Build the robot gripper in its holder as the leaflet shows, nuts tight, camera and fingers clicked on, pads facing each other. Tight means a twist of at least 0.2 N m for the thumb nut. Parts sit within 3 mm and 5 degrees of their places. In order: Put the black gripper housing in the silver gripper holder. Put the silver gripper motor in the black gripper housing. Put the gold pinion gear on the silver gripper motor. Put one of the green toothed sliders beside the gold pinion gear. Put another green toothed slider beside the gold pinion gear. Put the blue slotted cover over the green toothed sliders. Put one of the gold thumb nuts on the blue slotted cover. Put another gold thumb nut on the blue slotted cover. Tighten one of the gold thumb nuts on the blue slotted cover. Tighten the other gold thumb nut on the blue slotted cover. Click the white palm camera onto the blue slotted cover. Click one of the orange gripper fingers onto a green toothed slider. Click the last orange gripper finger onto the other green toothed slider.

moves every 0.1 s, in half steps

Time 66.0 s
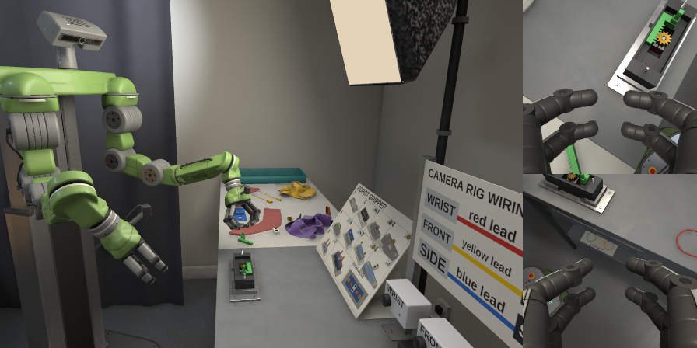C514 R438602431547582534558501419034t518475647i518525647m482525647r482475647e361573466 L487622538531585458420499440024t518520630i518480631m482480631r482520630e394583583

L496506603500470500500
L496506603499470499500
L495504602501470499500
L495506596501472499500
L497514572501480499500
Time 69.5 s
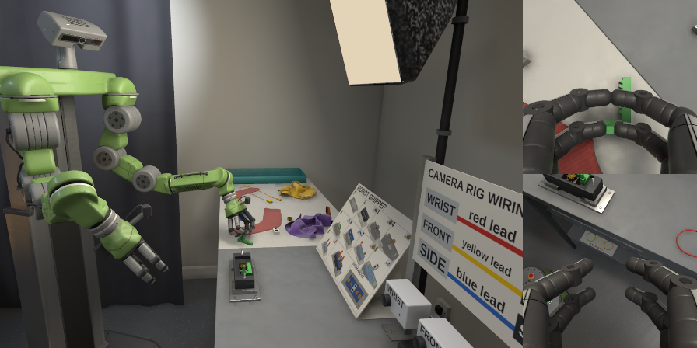C514 R438602431547582534558500418034t518475647i518525647m482525647r482475647e361573466 L486643570544585471445500417000t518507632i518494632m482489631r482512631e381592591

L499494501
L499472501t500498499i500504498m500505498r500495498e503502500
L499444499t500498499e504494499
L499420490500504500500
L498408477500510500500
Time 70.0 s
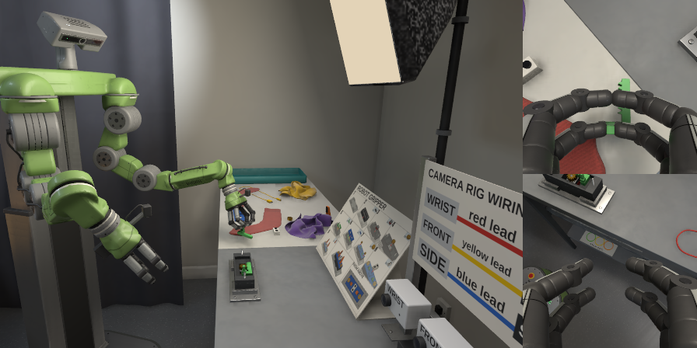C514 R438602431547582534558500418034t518475647i518525647m482525647r482475647e361573466 L486632569544585470444500417000t518508630i518495630m482491631r482511631e382590591

L498420452500518500500
L500438428501528501500
L500464411501534501500
L501484402501538501500
L499494398500540500500
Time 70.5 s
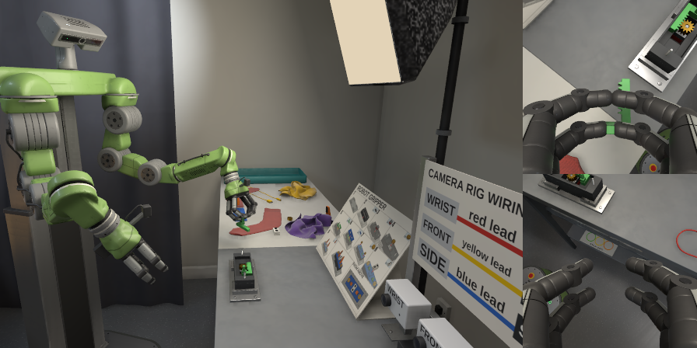C514 R438602431547582534558500418034t518475647i518525647m482525647r482475647e361573466 L486619552536585463427501432000t518508630i518495630m482491631r482511631e391583587

L498494397500538500500t500499499i500503498
L499494398500538500500
L499496398497538500500
L499496398497538500500i500502499
L498498400499538499500
